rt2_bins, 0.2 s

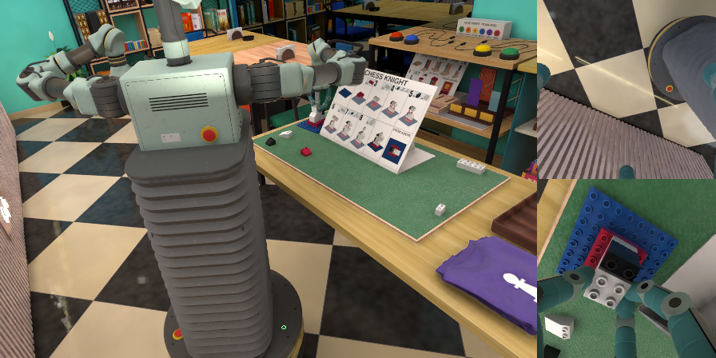R 541 -421 96, 0 0 -100, -78 -63 0, 17, tips 0 -40 146, 5 2 147, -5 2 147. L 343 294 252, 0 0 -100, 0 -100 0, 142, tips 0 82 147, 71 -41 147, -71 -41 147. Base. Camera -985 -262 702, 85 5 -52, 0 -100 -10

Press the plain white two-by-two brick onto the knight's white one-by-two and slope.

0 127 128 125 128 128 128 193 128 128 128 128 128 128 128 128 128 128 128 128 128 128 128 0 128 128 128 128 128 128 128 128 128 128 128 128
